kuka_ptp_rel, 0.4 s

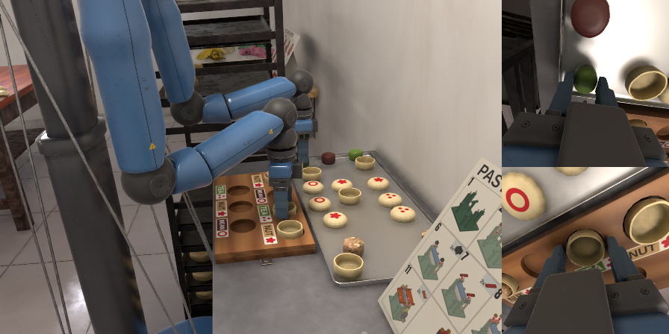R joints -34 -6 110 0 -104 49, 339 -39 42, 0 0 -100, -26 -97 0, 65. L joints 7 0 103 0 -103 -7, 433 260 38, 0 0 -100, 0 -100 0, 36. Torso joints 745. Base. Camera 242 -934 544, 3 91 -40, 100 -6 -7

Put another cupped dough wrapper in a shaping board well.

R: PTP_REL {A1 4.36, A2 -0.20, A3 4.00, A4 0.03, A5 -3.72, A6 -7.35}
L: PTP_REL {A1 -4.62, A2 -1.02, A3 7.15, A4 -0.09, A5 -6.13, A6 4.58}
L: GRIP(33.4)
